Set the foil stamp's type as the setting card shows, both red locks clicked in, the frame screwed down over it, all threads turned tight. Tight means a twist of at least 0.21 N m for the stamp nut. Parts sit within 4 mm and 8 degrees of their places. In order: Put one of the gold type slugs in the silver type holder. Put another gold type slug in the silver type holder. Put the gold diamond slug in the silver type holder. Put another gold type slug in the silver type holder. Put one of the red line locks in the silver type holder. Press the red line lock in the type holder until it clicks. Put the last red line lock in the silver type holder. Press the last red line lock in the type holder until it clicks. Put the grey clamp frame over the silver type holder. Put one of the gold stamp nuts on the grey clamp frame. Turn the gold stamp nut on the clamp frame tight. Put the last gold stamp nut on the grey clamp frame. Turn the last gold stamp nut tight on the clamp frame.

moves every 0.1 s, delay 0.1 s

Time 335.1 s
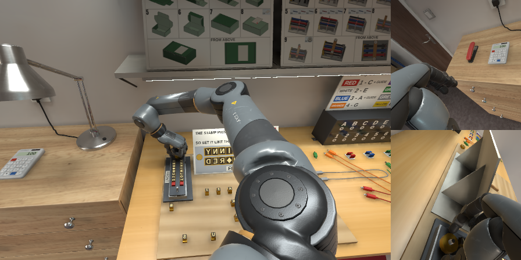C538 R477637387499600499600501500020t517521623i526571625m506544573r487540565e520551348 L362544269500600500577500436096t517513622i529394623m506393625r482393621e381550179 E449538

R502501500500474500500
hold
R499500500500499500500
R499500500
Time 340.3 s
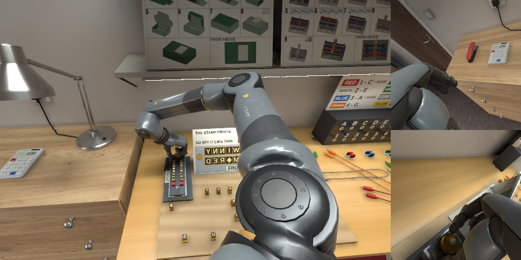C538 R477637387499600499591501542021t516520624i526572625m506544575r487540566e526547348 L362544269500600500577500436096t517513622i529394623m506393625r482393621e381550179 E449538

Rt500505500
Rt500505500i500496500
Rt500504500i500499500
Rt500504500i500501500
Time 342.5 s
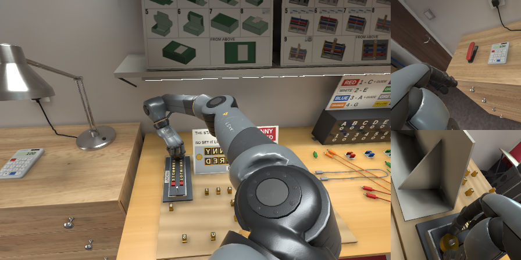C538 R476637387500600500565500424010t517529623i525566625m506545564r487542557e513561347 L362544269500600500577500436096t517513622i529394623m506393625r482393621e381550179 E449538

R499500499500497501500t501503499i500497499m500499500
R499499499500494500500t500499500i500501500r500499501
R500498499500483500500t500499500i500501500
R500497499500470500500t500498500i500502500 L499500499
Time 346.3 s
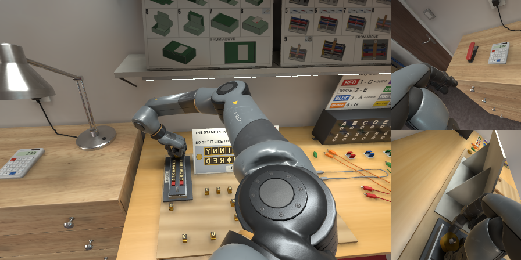C538 R477637387499600499600501498012t514527623i525569625m506544567r487540559e519552348 L362543269500600500577500436096t517513622i529394623m506393625r482393621e381549180 E449538

Rt501492501i500505500m500500504r500500504
Rt502494501i500505500m500500506r500500505
Rt502498501i500501500m500500505r500500505
R500499500500498500500i500499500m500500504r500500504
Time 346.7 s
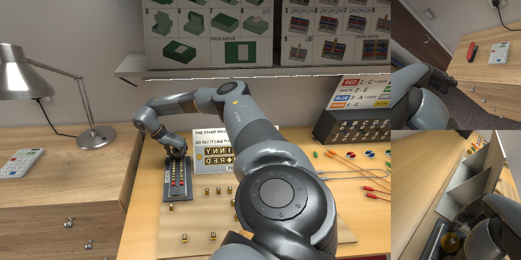C538 R477637387499600499600501498022t515520623i526574625m506544572r487540563e520552348 L362543269500600500577500436096t517513622i529394623m506393625r482393621e381549179 E449538

R501498500500488500500t501500500
R501497500501476500500
R501499500501471500500r500500501
R502502500500473500500
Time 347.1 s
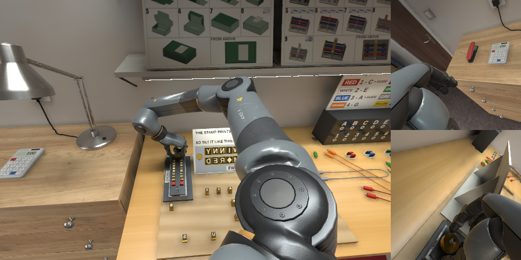C538 R477636387499600500598501522021t516520624i526572625m506544575r487540566e522549348 L362543269500600500577500436096t517513622i529394623m506393625r482393621e381549179 E449538

R501502500500483500500
R500501500500494500500
hold
hold
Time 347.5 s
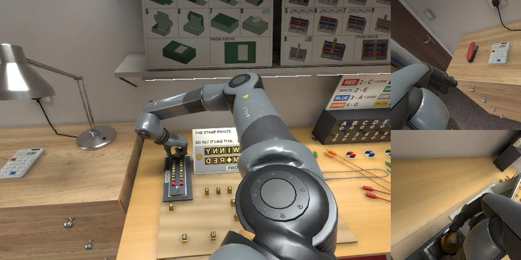C538 R477637387499600499591501542021t516520624i526572625m506544575r487540567e526547348 L362543269500600500577500436096t517513622i529394623m506393625r482393621e381549180 E449538

Rt501503500i500498500
Rt501505500i500496500
Rt500505500i499496500
Rt500504500i500496500
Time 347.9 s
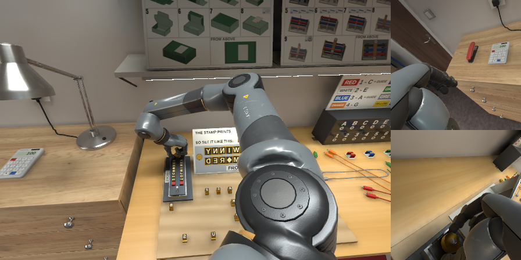C538 R477637387499600499591501542017t517524624i526570625m506544575r487540567e526547348 L362543269500600500577500436096t517513622i529394623m506393625r482393621e381549180 E449538

Rt500504500i500496500
Rt500504500i500501500
Rt500504500i500501500
Rt500505499i499493499
Rt501517495i498480494m500500497r500500498
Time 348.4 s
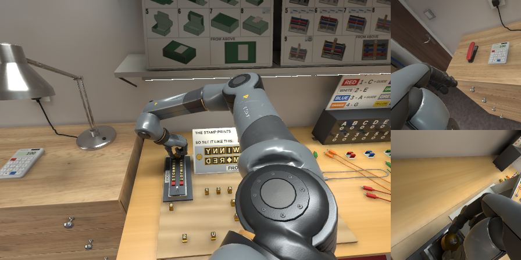C538 R477637387499600499591501542012t517528624i526569625m506544575r487540567e526547348 L362543269500600500577500436096t517513622i529394623m506393625r482393621e381549180 E449538

Rt502519494i498478493r500500497
R500500500500502500500m500500497
R500499499500510500500t503521493i498478492m500500497r500500497
R500499499500520500500t504521493m500500497r500500497
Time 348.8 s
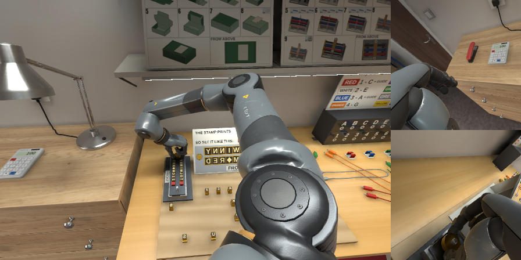C538 R477637387499600499591501541009t516529623i525566625m506544572r487540564e526547348 L362543269500600500577500436096t517513622i529394623m506393625r482393621e381549179 E449538

R499499499500525500500t505522492i498478491m500500497
R499499498500524500500t507525491i498474490m500500497r500500497
R500499498500514500500t509528489i498471487m500500497
R500499498499505500500t509531487i497468485m500500497r500500497
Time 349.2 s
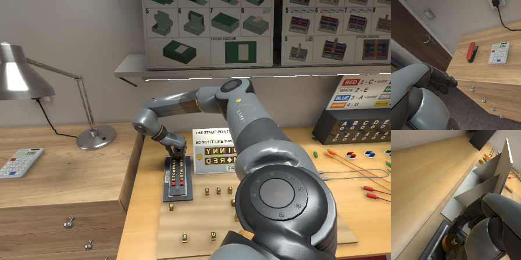C538 R477637387499600500600501509008t513530623i525565625m506544568r487540561e521551348 L362543269500600500577500436096t517513622i529394623m506393625r482393621e381549179 E449538

Rt510533485i497466483m500500497r500501498
Rt511533485r500501498
R500499497500502500500m500501498
R500499497500510500500
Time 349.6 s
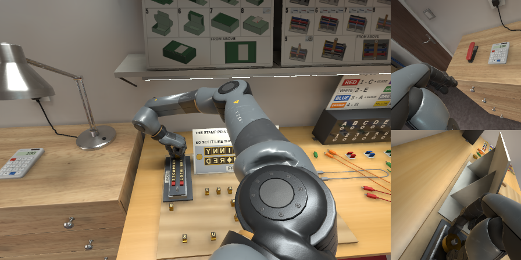C538 R477637387500600499600500505007t512531623i525565625m506544564r487541558e520551348 L362543269500600500577500436096t517513622i529394623m506393625r482393621e381549179 E449538

R499499497500518500500t512533485r500501499
R499499497500521500500
R499499497500520500500
R499499497499513500500
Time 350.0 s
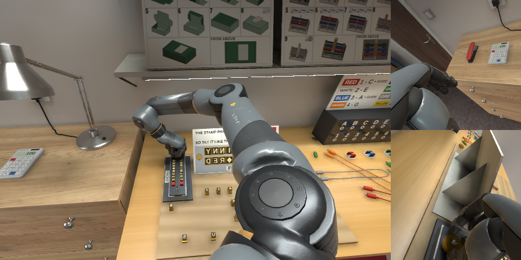C538 R477637387500600500599500483008t511531622i525565625m506545563r487542557e518554347 L362543269500600500577500436096t517513622i529394623m506393625r482393621e381549179 E449538

Rt514533486r500501500
R499499496500501501500
hold
Rt516533485
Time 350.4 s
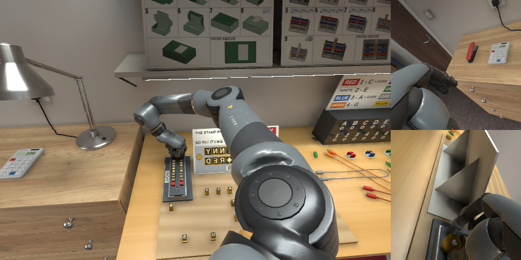C538 R477637387500600500596500473008t510531622i525565625m506545563r486543557e516555347 L362543269500600500577500436096t517513622i529394623m506393625r482393621e381549179 E449538

R499499496499503500500
R499499497500511500500
R498499497500519501500
R498499497500522501500
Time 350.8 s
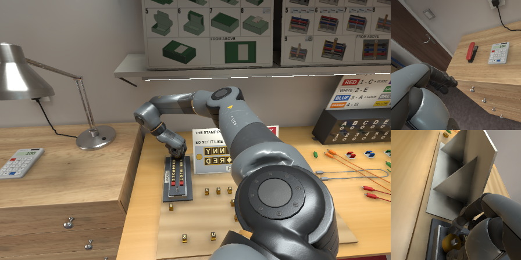C538 R477637387500600500594500466008t512530623i525565625m506545563r486543557e516556347 L362543269500600500577500436096t517513622i529394623m506393625r482393621e381549179 E449538

R498499497499521500500
R498499497499513500500t517534485
hold
R497499496500502501500
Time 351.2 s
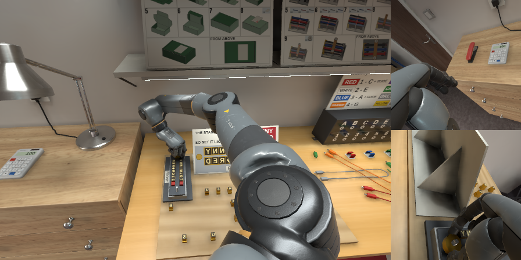C538 R477637387500600500583500444009t511530623i525565625m506545563r486543557e514559347 L362543269500600500577500436096t517513622i529394623m506393625r482393621e381549179 E449538

hold
Rt504527490i498475489
Rt501510497i499491497
Rt500499500i500501500
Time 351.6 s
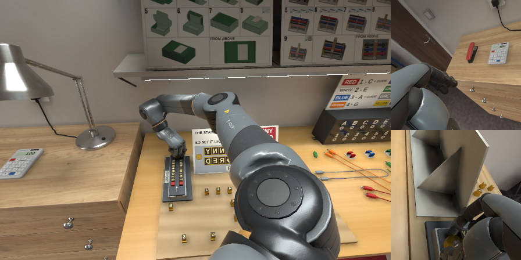C538 R477638388500600500582500442008t521529623i525564624m506545563r486543557e514559347 L362543269500600500577500436096t517513622i529394623m506393625r482393621e381549179 E449538

Ri500501500
Rt500498500i500501500
R498499497t500498500i500500499
Rt499494500i500503500m500500502r500499501
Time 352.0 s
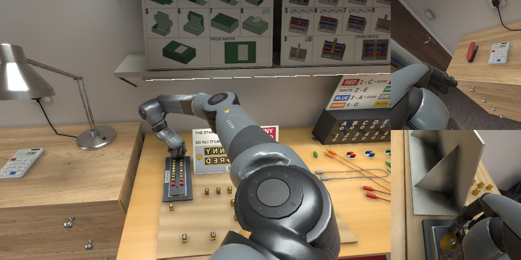C538 R476637387499600500582500442013t521527624i525568625m506545563r486543557e514559347 L362543269500600500577500436096t517513622i529394623m506393625r482393621e381549180 E449538

Rt498493500i501506500m500499506r500499505
Rt497495500i501506500m500498507r500497507
R501500500t497498500i501503500m500499507r500498507 L500500501
R501499500500497500500i500499500m500500506r500499505
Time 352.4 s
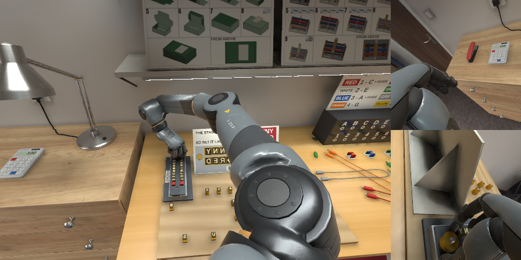C538 R476637387499600500581501442022t519520624i526574625m506543569r487541562e514559347 L362543269500600500577500436096t517513622i529394623m506393625r482393621e381549179 E449538

R501498500500483500500t498500500r500500503
R502496500500466500500
R502497500500454500500r500500501e513478503
R501499499501450500500m500500501 L501499498
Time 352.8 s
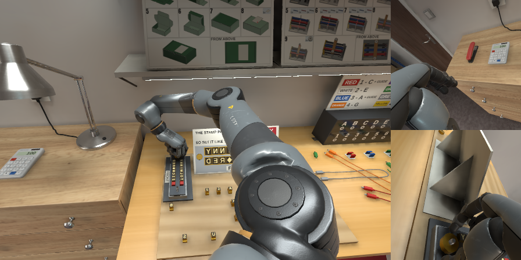C538 R477636387499600499597501474021t517520624i526572625m506544574r487540566e517556348 L362543269500600500577500436096t517513622i529394623m506393625r482393621e381549180 E449538

R501501499501452500500
R502503500500459499500
R501502500500476499500
R500501500500492500500
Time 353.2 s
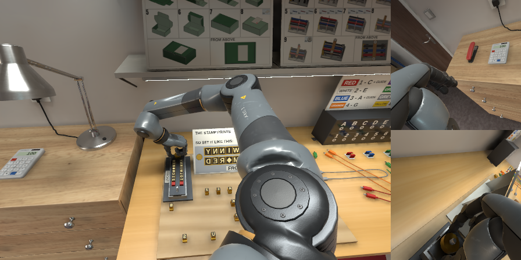C538 R477637387500600499592500539021t517520624i526572625m506544575r487540566e525548348 L362544269500600500577500436096t517513622i529394623m506393625r482393621e381550180 E449538

hold
hold
Rt500503500i500497500
Rt500505500i500495500
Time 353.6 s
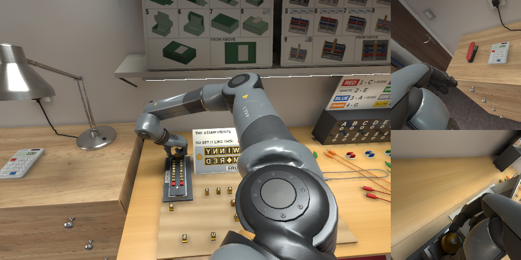C538 R477638387500600499591500542021t517520624i526572625m506544575r487540566e526547348 L362544269500600500577500436096t517513622i529394623m506393625r482393621e381550179 E449538

Rt500505500 L500500500
Rt500505500i500495500
Rt500504500i500501500
Rt500504500i500501500
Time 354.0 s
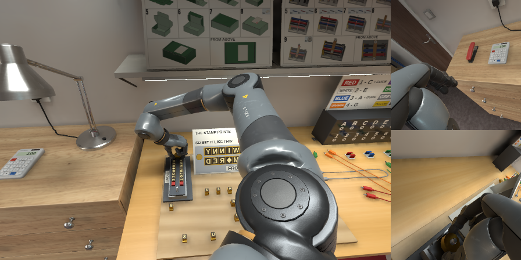C538 R477638387500600499591500542013t517526624i525568625m506544575r487540566e526547348 L362544269500600500577500436096t517513622i529394623m506393625r482393621e381550179 E449538

Rt500505499i499492498m500500499
Rt502517495i498478493m500500497r500500498
R500500500500502500500t502519494i498476492r500500497
R500499499500510500500t502514496i499483495m500500497
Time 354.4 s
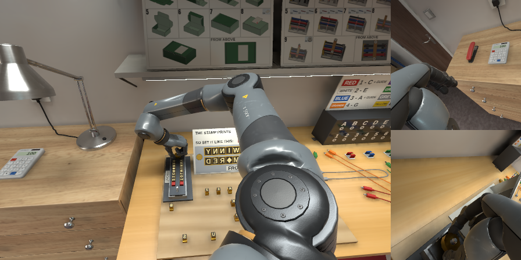C538 R477638387500600500591500541010t516528623i525566625m506544573r487540566e526547348 L362544269500600500577500436096t517513622i529394623m506393625r482393621e381550179 E449538

R499499499500520500500m500500497r500500497
R499499498500525500500t504516495i498483494m500500497r500500497
R499499497500524500500t506520493i499479492m500500497
R499499497499515500500t506522492i498476490m500500497r500500497
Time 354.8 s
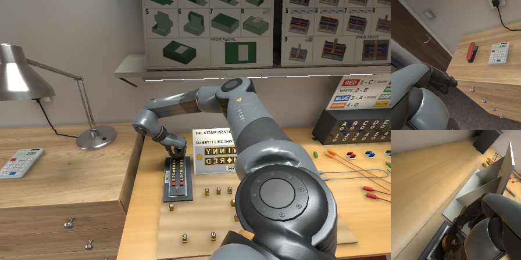C538 R477638387500600500599500513009t515529623i525566625m506544570r487540562e522550348 L362544269500600500577500436096t517513622i529394623m506393625r482393621e381550179 E449538

Rt506525491i498473488m500500497
Rt506528489i497470486m500500497r500501497
Rt506531487i497467484m500500497
R499499498500501500500r500501498
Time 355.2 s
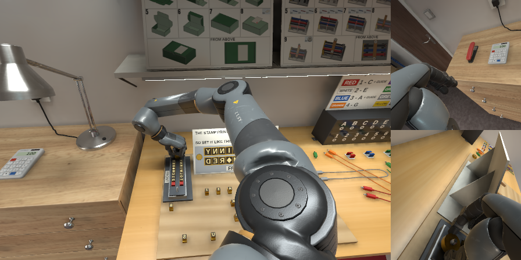C538 R477638387500600499600500505009t515529623i525565624m506544566r487541559e520551348 L362544269500600500577500436096t517513622i529394623m506393625r482393621e381550179 E449538

R499499498500509500500t507531487m500501498r500501499
R499499498500518500500r500501499
R498499498500521501500
R498499498500520501500
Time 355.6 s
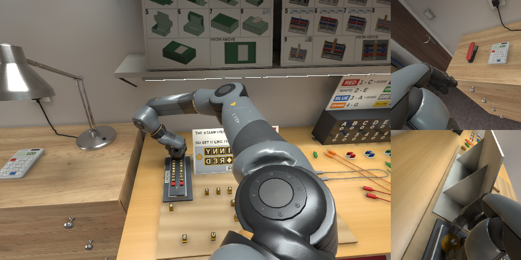C538 R477638387500600500599500486008t513530622i525564624m506545564r487542557e518553348 L362544269500600500577500436096t517513622i529394623m506393625r482393621e381550179 E449538

R498499498500512500500
R498499498500504500500t512531487r500501499
hold
hold
R498499498500510501500
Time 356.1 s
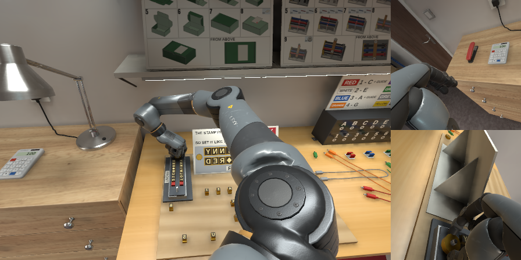C538 R477638387500600500596500472007t511530622i525564624m506545563r486543556e516555347 L362544269500600500577500436096t517513622i529394623m506393625r482393621e381550179 E449538

R497499498500520501500t514531487
R497499499500522501500
R497499499500520501500
R496499498499513500500
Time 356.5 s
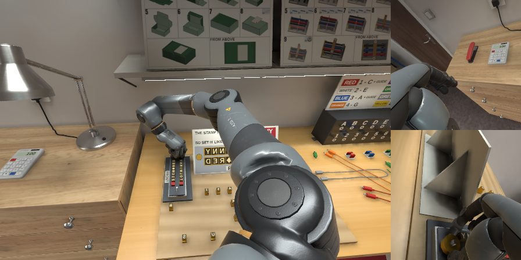C538 R477638387500600500588500452007t510530622i525564624m506545563r486543556e515558347 L362543269500600500577500436096t517513622i529394623m506393625r482393621e381550179 E449538

R499499502500506500500
hold
hold
Rt509521492i498475489
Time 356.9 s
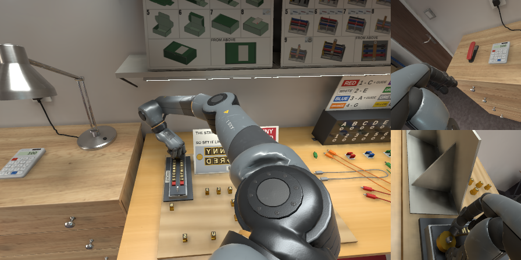C538 R476638386500600499582500442005t515533622i525564624m506545563r486543556e514559348 L362544269500600500577500436096t517513622i529394623m506393625r482393621e381550180 E449538

R501499505t503507498i499491497
Rt500499500i500501500 L500500502
Rt500499500i500501500
Rt501498500i500501500
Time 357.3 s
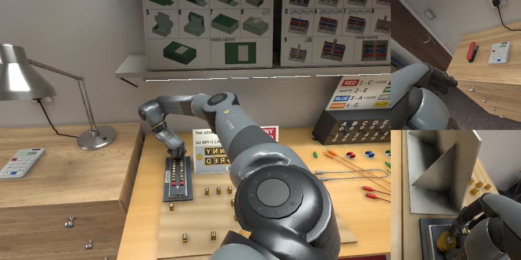C538 R476638386499600499581500442007t514532622i525566625m506545563r486543556e514559348 L362544269500600500577500436096t517513622i529394623m506393625r482393621e381550180 E449538

R501500502t501498500i500501500 L501500500
Rt502493500i501504500m500500502r500499502
Rt503490501i501506500m500499506r500499505
Rt504490501m500498507r500499505
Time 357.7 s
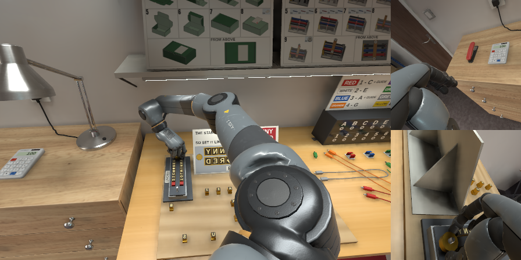C538 R476638387499600499581500442013t514528622i526569625m506545564r486543556e514559347 L362544269500600500577500436096t517513622i529394623m506393625r482393621e381550179 E449538

Rt502496501i500502500m500499507r500499505
R500500500500497500500i500499500m500500505r500499505
R500498500500482500500m500501504r500499505
R501496500501465500500r500499504
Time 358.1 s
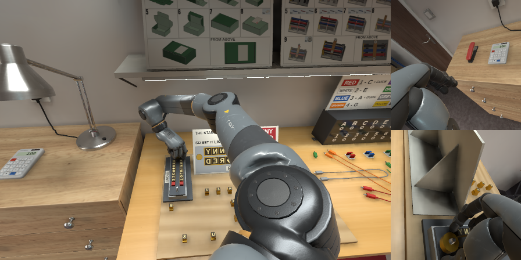C538 R476638387499600499582500443022t517520623i526573625m506543572r487541563e514559347 L362544269500600500577500436096t517513622i529394623m506393625r482393621e381550179 E449538

R502496499501455500500
R503499499500450500500
R502501500500452500500
R502503500500459500500
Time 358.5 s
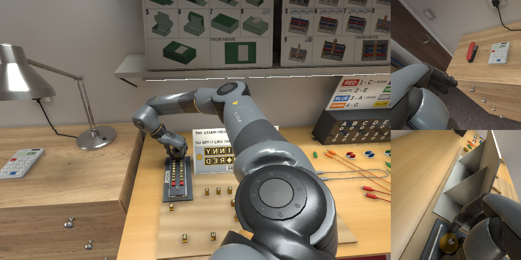C538 R477637387499600500600501504021t517520624i526572625m506544574r487540567e521551348 L362544269500600500577500436096t517513622i529394623m506393625r482393621e381550180 E449538

R501502500500476500500
R500501500500492499500
hold
hold
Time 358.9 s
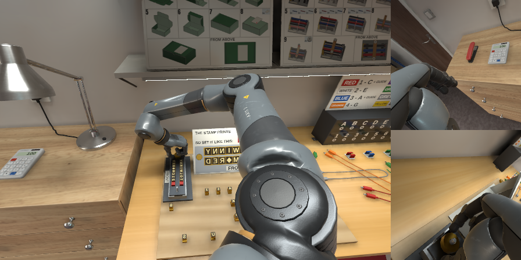C538 R477637387500600499591500542021t517520624i526572625m506544574r487540567e526548348 L362543269500600500577500436096t517513622i529394623m506393625r482393621e381550180 E449538

Rt500503500i500498500
Rt500505500i500496500
Ri500496500
Rt500504500i500496500
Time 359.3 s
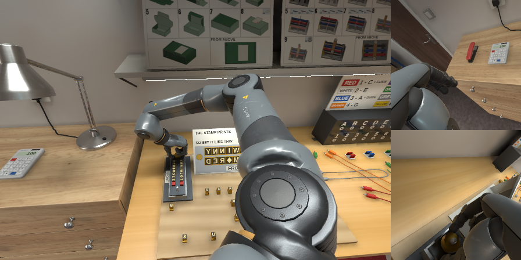C538 R477637387500600499591500542018t517522624i526571625m506544574r487540567e526548348 L362544269500600500577500436096t517513622i529394623m506393625r482393621e381550179 E449538

Rt500504500i500501500
R500500500i500501500
Rt499504500
Rt500505499i499493499
Rt501518494i498480494m500500498r500500497 L500500500
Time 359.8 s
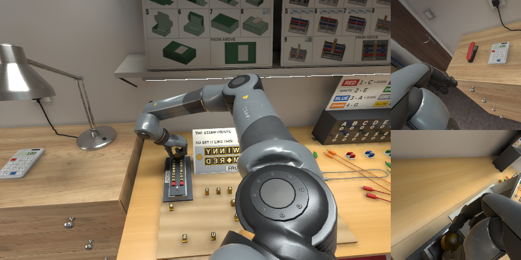C538 R477637387500600499591500542013t517528624i526570625m506544574r487540567e526548348 L362544269500600500577500436096t517513622i529394623m506393625r482393621e381550180 E449538

Rt503530488i497469487m500500497
R500500500500502501500t504533486i497468485r500500497
R500499499500511500500t506533486i497467485m500500497r500500497
R499499499500520500500m500500497r500500497
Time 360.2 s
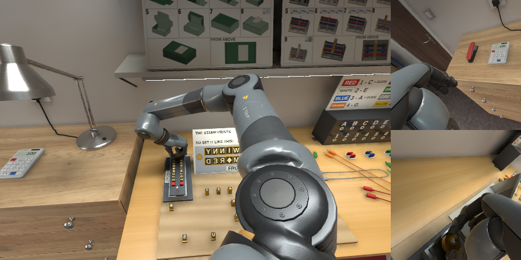C538 R477638387499600500592501539008t512531622i525566624m506544572r487540564e526548348 L362544269500600500577500436096t517513622i529394623m506393625r482393621e381550179 E449538

R499499498500524500500t510532486m500500497r500500497e485506501
R499499497500524500500t513532486m500500497r500500497
R499499496499515500500
Rt516531487m500500497r500501497
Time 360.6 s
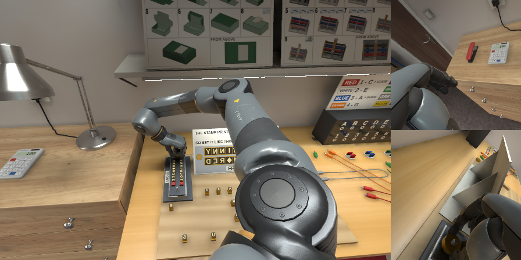C538 R477638386500600499600500507004t509533621i525565624m506544568r487540560e521550348 L362544269500600500577500436096t517513622i529394623m506393625r482393621e381550179 E449538

hold
Rt514527488i498469484m500500497
Rt511521492i498476490r500501499
Rt504507498i499491497m500500501r500500501
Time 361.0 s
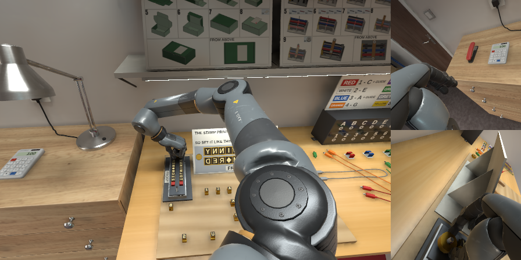C538 R477638386500600499600500505003t511535621i525564624m506544565r487541557e520551348 L362543269500600500577500436096t517513622i529394623m506393625r482393621e381550180 E449538

Rt500499500i500501500
Rt500499500i500501500
Rt501498500i500501500
Rt501498500i500500499
Rt502492501i500503500m500500501r500499501
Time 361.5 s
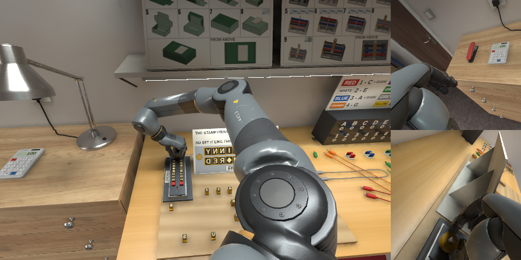C538 R477638386500600499600500505007t509533621i525568625m506544566r487541558e520551348 L362544269500600500577500436096t517513622i529394623m506393625r482393621e381550180 E449538

Rt505488501i500506500m500500505r500499504
Rt507488501i501506500m500500506r500499506
Rt504494501i500503500m500500506r500500506
R501500500500497500500t502499501i500499500m500500504r500500504
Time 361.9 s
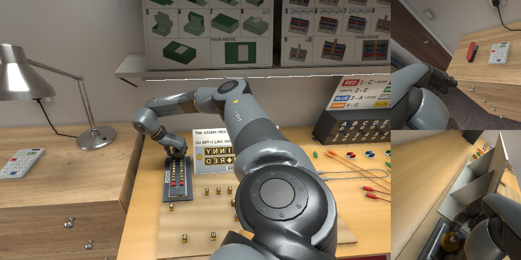C538 R476637387500600499600501505021t514522622i526574625m506544570r487540562e520551348 L362544269500600500577500436096t517513622i529394623m506393625r482393621e381550179 E449538

R502500501500479500500i500497500
R502500501500464500500r500500501
R501499499501473500500t501500500m500500501r500500501
R500499499501490500500
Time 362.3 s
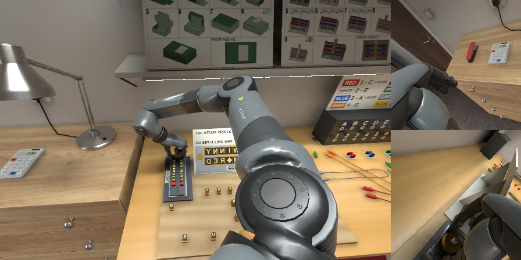C538 R477638387500600499594500533021t516520623i526572625m506544574r487540566e524548348 L362544269500600500577500436096t517513622i529394623m506393625r482393621e381550179 E449538

R500500500500498500500
hold
hold
hold
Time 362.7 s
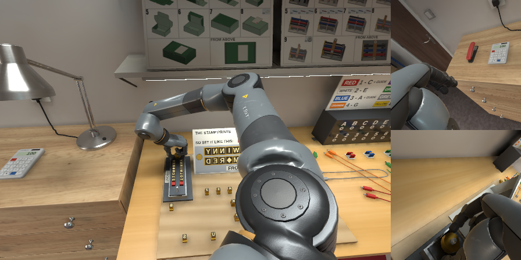C538 R477638387500600499591500542021t517520623i526572625m506544575r487540566e526547348 L362544269500600500577500436096t517513622i529394623m506393625r482393621e381550179 E449538

hold
hold
Rt500504500i500496500
hold
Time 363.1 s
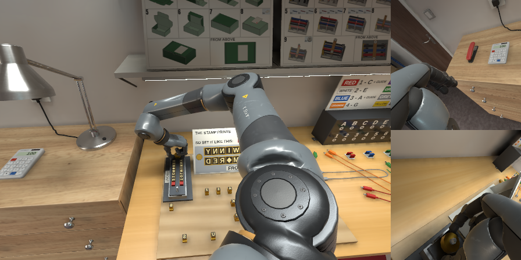C538 R477637387500600500591500542021t517520623i526572625m506544575r487540566e526547348 L362544269500600500577500436096t517513622i529394623m506393625r482393621e381550180 E449538

Rt500504500
Rt500504500i500496500
Ri500501500
Rt500503500
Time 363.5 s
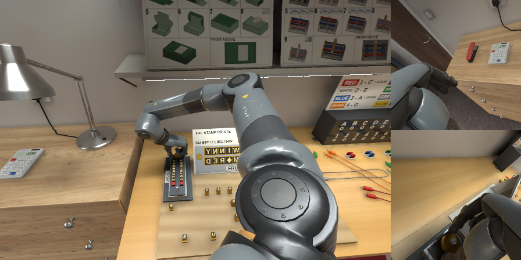C538 R477638387500600499591500542015t517525623i525569625m506544575r487540566e526547348 L362544269500600500577500436096t517513622i529394623m506393625r482393621e381550179 E449538

Rt500504500
hold
R500500500500506500500t500505499i499495499
R500500500500516500500t502516495i499482495m500500497r500500498
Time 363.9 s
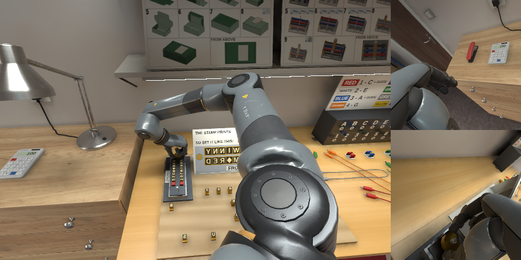C538 R477637387500600499591500541013t517528624i526570625m506544575r487540566e526547348 L362544269500600500577500436096t517513622i529394623m506393625r482393621e381550180 E449538

R500500500500523500500t503524492i498476492r500500497
R499499499500525500500t503523492i498477492m500500497
R499499499500519500500t505525491i498476491m500500497r500500497
R500499499500509500500t507527490i498474490m500500497r500500497
